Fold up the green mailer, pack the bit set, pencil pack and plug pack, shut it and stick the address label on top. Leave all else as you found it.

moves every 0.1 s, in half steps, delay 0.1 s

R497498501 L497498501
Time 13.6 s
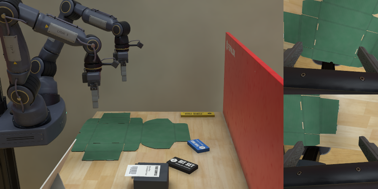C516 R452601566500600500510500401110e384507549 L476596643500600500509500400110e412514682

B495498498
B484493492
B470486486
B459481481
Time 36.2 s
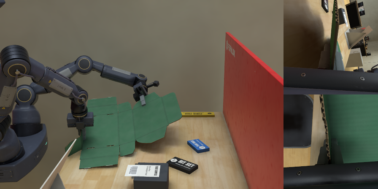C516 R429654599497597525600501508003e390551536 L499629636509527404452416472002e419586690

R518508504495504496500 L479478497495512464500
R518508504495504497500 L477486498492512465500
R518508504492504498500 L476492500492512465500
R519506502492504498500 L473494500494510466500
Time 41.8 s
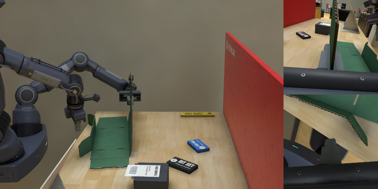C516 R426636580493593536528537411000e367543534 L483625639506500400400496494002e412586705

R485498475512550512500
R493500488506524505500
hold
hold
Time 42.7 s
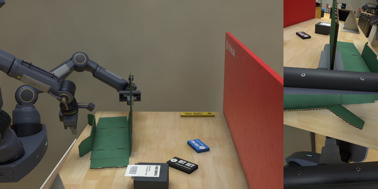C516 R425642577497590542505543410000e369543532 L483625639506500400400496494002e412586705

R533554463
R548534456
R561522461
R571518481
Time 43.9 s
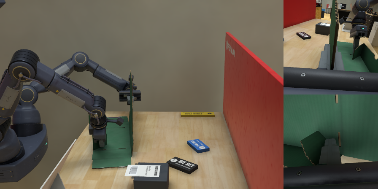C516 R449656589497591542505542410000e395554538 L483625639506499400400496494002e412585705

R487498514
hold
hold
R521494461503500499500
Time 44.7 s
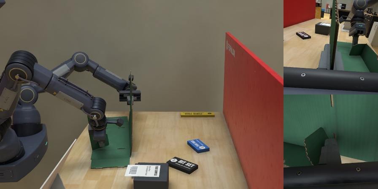C516 R453653577497586551505552414000e393557528 L483625639506499400400496494002e412586705

R568480433537500502500
R582484440537500502500
R584484445535500501500
R584488458529500500500
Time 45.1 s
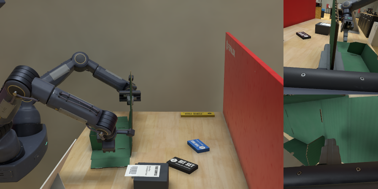C516 R468648562496569573504573431000e403573518 L483625639506499400400496494002e412585705

R583496480520500501500
R578502500513500502500
R567506519506500501500
R537508542
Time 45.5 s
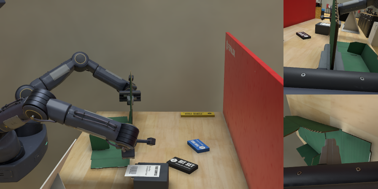C516 R485648558495558581503581442000e415591521 L483625638506499400400496494002e412585705

R505510558
R469506552
R442504537499502497500
R432502527491502491500
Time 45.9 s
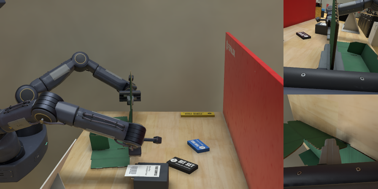C516 R484650568495558581503582442000e413585521 L483625639506499400400496494002e412585705

R431500529481502484500
R441500540471502477500
R453500553465504472500
R470500563461506470500
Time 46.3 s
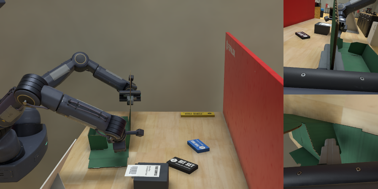C516 R472650576506570571513570430000e400566524 L482625638505499400400496495002e412586705

R489500565462508468500
R514500569464510465500
R531498561470510466500
R522496537484506479500
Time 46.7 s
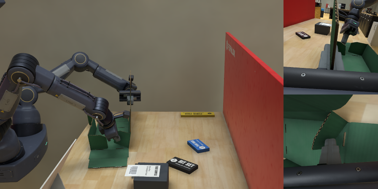C516 R471651590530582549522544413000e396555538 L483625639506500400400496494002e412586705

hold
hold
hold
R500498500
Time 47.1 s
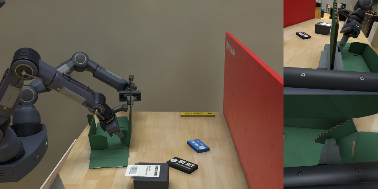C516 R473650593535582544523538410000e396554540 L483625639506499400400496494002e412585705

R495500491503500504500
R479500457511496523500
R467498420519492538500
R482490403523492540500
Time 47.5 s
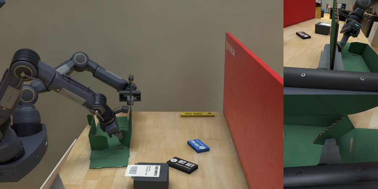C516 R471650587525583549520545413000e396557533 L483625639506499400400496494002e412585705

R498484397525494536500
R496486398522496524500
R484490395515498514500
R478490392512500512500
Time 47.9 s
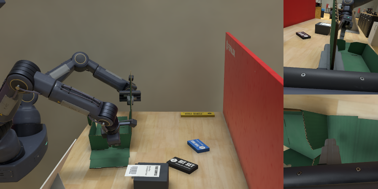C516 R468648562504577563510563423000e397564522 L483625639506499400400496494002e412585705

R478488392514500513500
R479490395515498511500 L499498502
R481498406511498510500 L499496502501500498500
R485520439507498508500 L499492506496500498500
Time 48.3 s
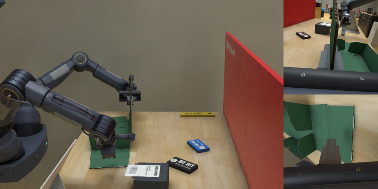C516 R465646541498571570505570429000e396571514 L483625639506499400400496494002e412585705

R493540472 L497486512492500498500
R496554494 L497482516487500498500
R496554503 L497482516487500498500
R498534504 L498488508492500498500
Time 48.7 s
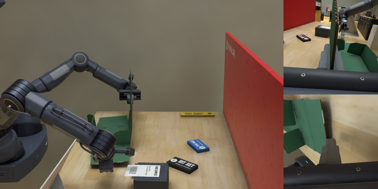C516 R463655536495569572504572431000e400577511 L483623641506494400400496494002e411587707

R500510500500502500500 L496494503495500497500
R498498499
hold
hold
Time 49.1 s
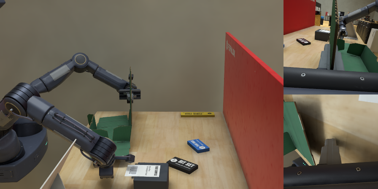C516 R463658536496569572503572431000e400578510 L482622642506491401400496495002e411587707

L500498500
R499498502 L498498499
hold
R499496502
hold
L497498501
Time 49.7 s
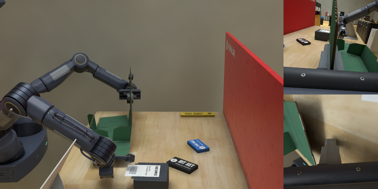C516 R463658536496569572503572431000e400578511 L482622642506491401400496495002e411587707

hold
R498498514
R497498539
R498492550 L497504496503500499500
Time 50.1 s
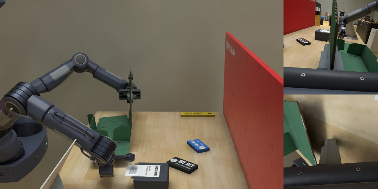C516 R463658540496569572503572431000e400577512 L482622642506491401400496495002e411587707

R499482548 L499512488507500499500
R497468543 L499514484509500500500
R496454545500500500535 L498512486509500500500
R495444547 L498508490
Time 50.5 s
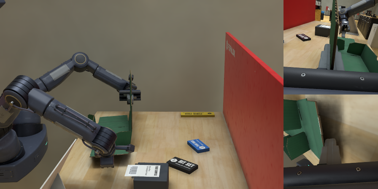C516 R463650550496570572503572430000e398571515 L482625639506499400400496494002e412586705

R495438551500500500540
R496440560500500500540 L499500497
R496446573502500501540
R495460580502500501540 L498500495500498500500
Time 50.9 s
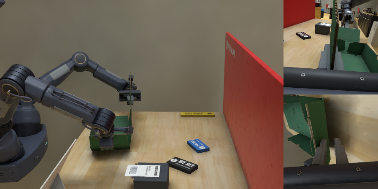C516 R463639562496570572503572430029e394563520 L483625639505499400400497495002e412586705

R494468577500500500536
R494478555
R497490525
R498498504
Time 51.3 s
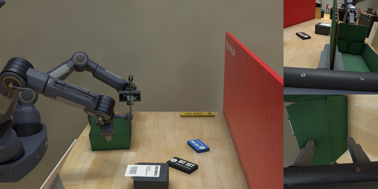C516 R462635573496570571503571430065e393560524 L482625639506499400400496494002e412586705

hold
hold
hold
R496502522488500492500 L489498499500500487500
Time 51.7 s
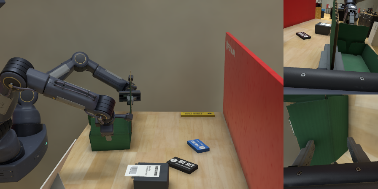C516 R462635573497570571503571430065e394560524 L482625639506499400400497494002e412586705

R494506546476502484500 L480498499500500476500
R494514555471504482500 L473498500501500470500
R495524548471504482500 L472500498503498466500
R498532541469504481500 L479500499502498472500
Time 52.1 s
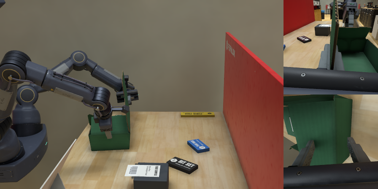C516 R461638583507582557510556418065e390553531 L478625638506499400402517494002e409584708

R499536530469504481500 L487500498502498483500e496492498
R504542520469506476500 L495500497500500491500e500496496
R508544506465510472500
R512542488459514469500
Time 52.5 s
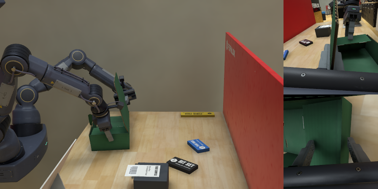C516 R462646588524590535513533406065e389549541 L476626638505499400403524495002e408583708

R515540474455516469485
R511534472460516477500 L498500499
R505524476468514484460
R500512482479508492460
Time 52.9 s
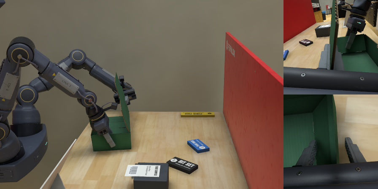C516 R465654583543590504505502400034e387545561 L476626638506499400403524494002e408582707

R500504491492504498460
R498504490497502501500
hold
hold
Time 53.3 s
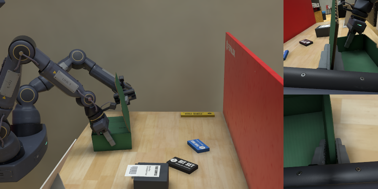C516 R465653582544590504505502400013e387545563 L476626638506499400403524494002e408582707

hold
hold
hold
R496514498496502503508
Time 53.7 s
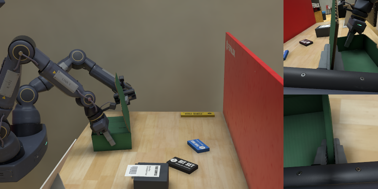C516 R465653582545589504505501400011e387545563 L476626638506499400403524494002e408582707

R496522498
R496530498
R496538498497502505500
R496546498497504505508
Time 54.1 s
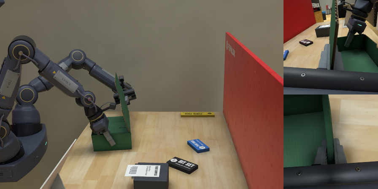C516 R465655582544590503505500400013e388545565 L476626638506499400403524494002e408583707

R496540498498502504508
R504524497498502490500
R510516498499502479500
R504518497499502493500
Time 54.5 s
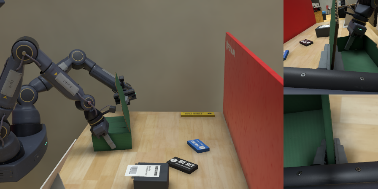C516 R466657582548587503505501400013e389546568 L476626638506499400403524494002e408583707

R495522497497504510500
R493524497498502513500
hold
hold
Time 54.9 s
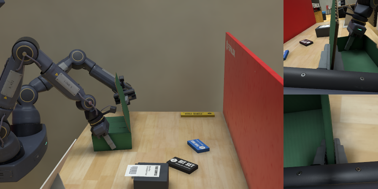C516 R465657582545589503505501400013e390546565 L476626638506499400403524494002e408583707

hold
R493526497497502510500e521512497
R488530497498502514500e526516492
R495526497499502502500e516510512
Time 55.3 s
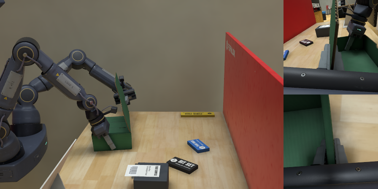C516 R465658582541591503505501400013e391547563 L476626638506499400403524494002e408583707

R504518497499502488500e502504541
R510512498499502475500e493500565
R512508497499502471500
R504516497499502488500
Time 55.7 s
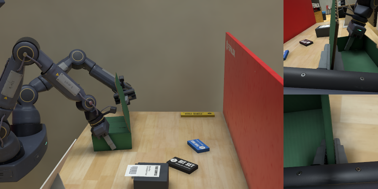C516 R466657583548588503505501400013e389546566 L476626638506499400403524494002e408583708

R493524497497502507500
R491526496497502510500
hold
hold
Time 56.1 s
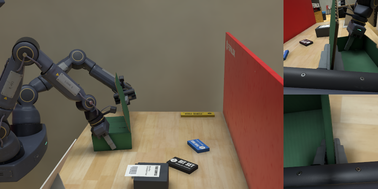C516 R465658582544590503505501400013e390547563 L476626638506499400403524494002e408583708

R491530496497502510500
R488534497498502514500
R495528497497502501500
R504520497498504486500
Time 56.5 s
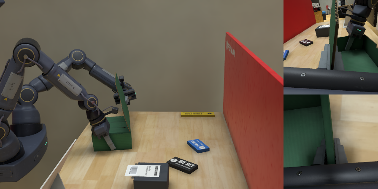C516 R465658582540592503505501400013e392547561 L476626638506499400403524494002e408583708

R511514496500504473500
R512512497499504469500
R502520496499502488500
R491528496497502507500
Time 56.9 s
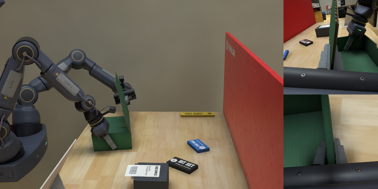C516 R466657583548588503505501400013e390546565 L476626638506499400403524494002e408583707

R491530496497502510500
R493528497
hold
hold
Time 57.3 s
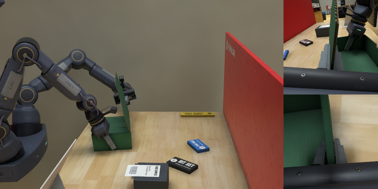C516 R465658582544590503505501400013e391547563 L476626638506499400403524494002e408583708

R495518496497500501490
R497512496
R497504496498498499500
R499498497
R499496497498500499495
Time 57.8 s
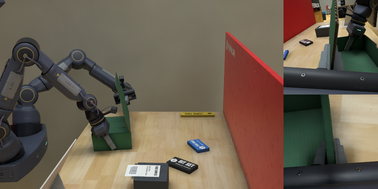C516 R465658582543590504506501400010e391547561 L476626638506499400403523494002e408583708

R501498498497500496495
R500498500499500497500
hold
hold
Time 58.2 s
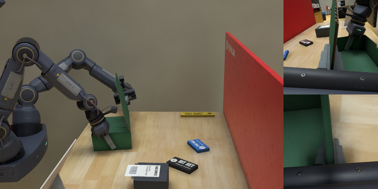C516 R465658582543590503507500400009e390547562 L476626638506498400403524494002e408583708

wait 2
R498504499501502498508
R498510499
R498514499500500500500
R499518497
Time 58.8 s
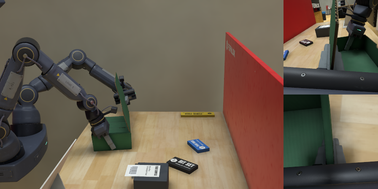C516 R465658582543590503507500400009e391547562 L476626638506499400403524494002e408583708

R507514499501502485500
R513506500501502474500
R505512498501500489500
R495520497501500507500
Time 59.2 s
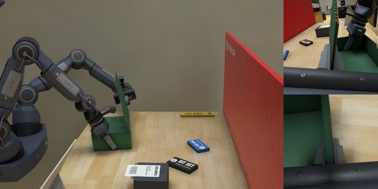C516 R466658582548588503507500400010e390546565 L476626638506499400403524494002e408583708

R492520498499500511500
hold
hold
R498512495500502500490 L508496497498500517500
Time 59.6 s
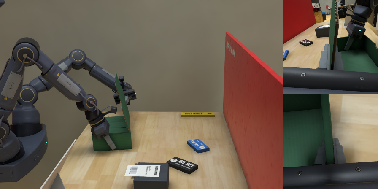C516 R465658582544590503507500400009e391547562 L476626638506499400403522494002e408583708

R496506489 L517492493496500536500
R493506477500500500500 L518494480496498545500
R492504465500498500500 L515496469497498547500
R492504470 L515498474496498549500
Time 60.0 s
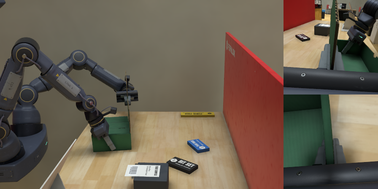C516 R465658578543590504508500400009e390547559 L480625635507499400401489493002e411583704

R494504480 L519502483495498551500
R495504487 L522506491495500551500
L520506496494500544500
L502500496498500514500
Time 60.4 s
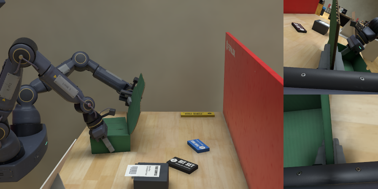C516 R464658576543590504509500400009e389546557 L485626633508499400409460493002e414585701

L483494494501500480500
L474490494502500463500
L474492494504502464534
L484494497501502479500
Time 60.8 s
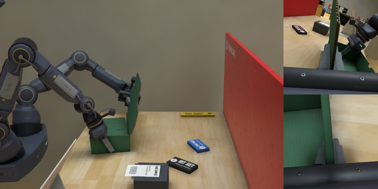C516 R464658576543590504509500400009e389546557 L481625633508500400402480492002e411583703

L492498498
L496498498500500500500
hold
hold
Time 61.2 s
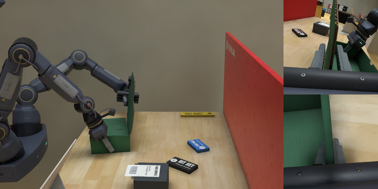C516 R464658576543590503508500400009e389546557 L481625632508499400402483492036e411582703

hold
hold
hold
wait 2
L494498546
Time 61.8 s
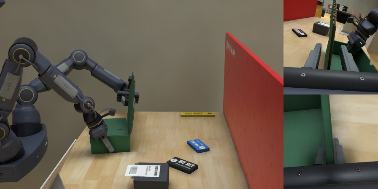C516 R464658576543590503508500400009e389546557 L481625633508499400402482492036e411582703

L490498591e485504526
L490500608e484508528
L486498598500500504464
L474500572505494527500
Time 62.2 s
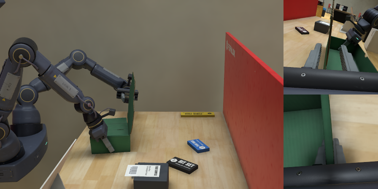C516 R464658576543590503508500400009e389546557 L479625651508500400402482492036e407583710

L461502539513486553500
L451504514517482570500
L445506503519480580500
L443506499520480583500
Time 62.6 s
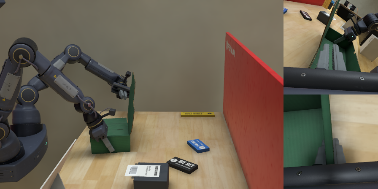C516 R464658576543590503508500400009e389546557 L469626659517517403424439476000e397569709

L440506500520480583500
L438506499520480583500
L436506498521480581500
L433508488525480572500
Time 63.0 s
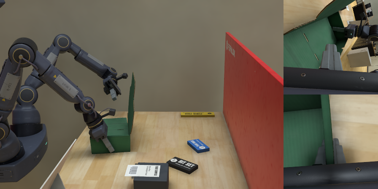C516 R464658576543590503507500400009e389546557 L457628659514539409471414458000e386556701

L432512476529484556500
L425514457537490533500
L421518442545496513500
L418520434548500505500
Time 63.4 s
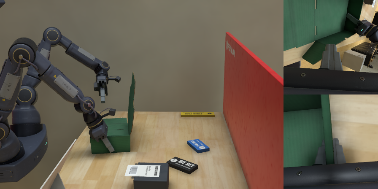C516 R464658576543590503507500400009e390546557 L440631651506567426506426433000e373545693

L422520436547502505500
L422518436547502505500
L426516442545500504500
L453508464528500502500
